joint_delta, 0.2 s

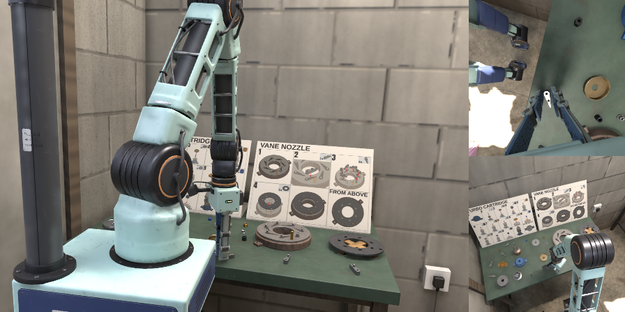R joints 27 24 15 137 -18 20 68, 347 -76 26, 1 -1 -100, 90 44 0, 21. Torso joints 371. Base. Camera -580 -229 452, 98 14 -17, 14 -99 4

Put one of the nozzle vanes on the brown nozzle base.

R497505496501497494502500 B500500500
